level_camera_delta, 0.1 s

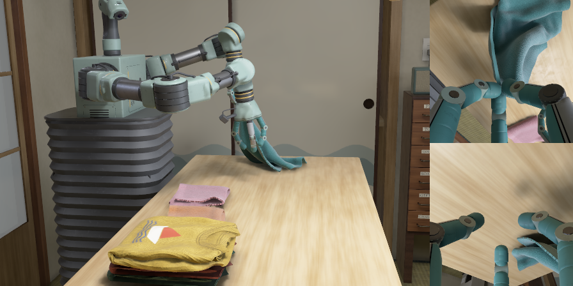R 112 344 1638, 15 98 10, -4 -9 100, 45, tips 0 -31 147, 27 15 147, -26 15 147. L 83 233 1864, 10 99 -3, 98 -11 -16, 2, tips 0 9 144, 5 -6 143, -6 -7 143. Base. Camera 1290, -1 20 98, 100 3 0

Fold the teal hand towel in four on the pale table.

R500500500500500500501t500500500i500500500m500500500 L496488500500503500509t500482488i483513485m520515484 B500500500
